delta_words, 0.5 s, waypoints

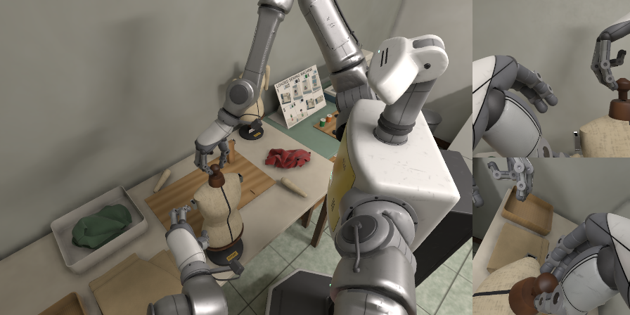R -82 567 563, 1 100 -1, -89 0 -46, 22, tips 15 30 135, 25 69 136, 7 69 135, -11 44 71. L -127 605 394, 4 59 81, 65 60 -47, 61, tips 12 -13 134, 25 -89 135, 7 -89 136, -11 -44 71. Base. Camera 1063, -2 69 73, 100 3 0

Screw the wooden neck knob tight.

R away 2 cw 12 close 15t502512498i499493498m500494498r500499500 L right 0 tipaway 0 open 1t500500500i500500500m500499500r500500500 B500500500
